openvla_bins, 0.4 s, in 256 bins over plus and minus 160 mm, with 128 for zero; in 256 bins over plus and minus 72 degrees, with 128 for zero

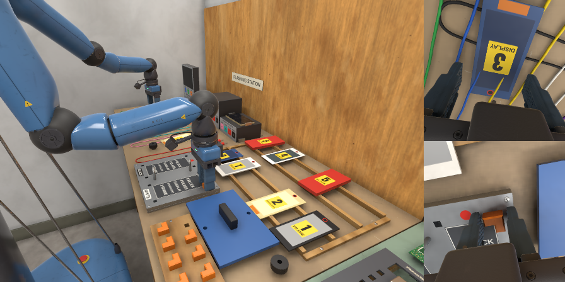R -15 116 683, 3 91 42, 41 37 -83, 32. L -319 -189 1343, 2 91 41, 61 32 -73, 78. Base. Camera 405, -2 -91 -42

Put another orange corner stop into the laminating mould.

128 123 126 128 128 128 87 128 128 128 128 128 128 212 128 128 128
